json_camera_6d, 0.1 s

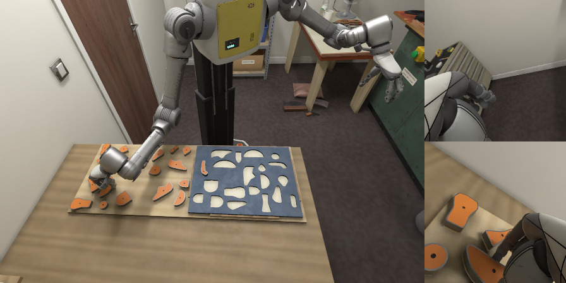R -452 195 956, 5 65 75, -97 -15 20, 21, tips 14 24 134, 16 77 135, 7 47 78, -11 44 69. L 652 -200 886, 5 65 76, -51 -63 58, 104, tips 9 10 133, 25 -112 135, 6 -113 135, -11 -113 131. Base. Camera 1737, -6 -65 -75
{"right": {"position": [-0.452, 0.195, 0.956], "rotation": [-0.242, 0.741, -0.626, -0.969, -0.150, 0.198], "gripper": 0.021, "thumb": [0.014, 0.024, 0.134], "index": [0.016, 0.077, 0.135], "middle": [0.007, 0.047, 0.078], "ring": [-0.011, 0.044, 0.069]}, "left": {"position": [0.652, -0.200, 0.886], "rotation": [-0.858, 0.418, -0.300, -0.512, -0.632, 0.582], "gripper": 0.104, "thumb": [0.009, 0.010, 0.133], "index": [0.025, -0.112, 0.135], "middle": [0.006, -0.113, 0.135], "ring": [-0.011, -0.113, 0.131]}, "base": [0.000, 0.000, 0.000]}

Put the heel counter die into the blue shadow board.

{"right": {"position": [-0.452, 0.191, 0.952], "rotation": [-0.242, 0.741, -0.626, -0.969, -0.150, 0.198], "gripper": 0.005, "thumb": [0.015, 0.036, 0.132], "index": [0.018, 0.066, 0.133], "middle": [0.007, 0.047, 0.075], "ring": [-0.011, 0.043, 0.066]}, "left": {"position": [0.652, -0.200, 0.886], "rotation": [-0.858, 0.417, -0.300, -0.511, -0.631, 0.583], "gripper": 0.104, "thumb": [0.009, 0.010, 0.133], "index": [0.025, -0.112, 0.135], "middle": [0.006, -0.113, 0.135], "ring": [-0.011, -0.113, 0.131]}, "base": [0.000, 0.000, 0.000]}
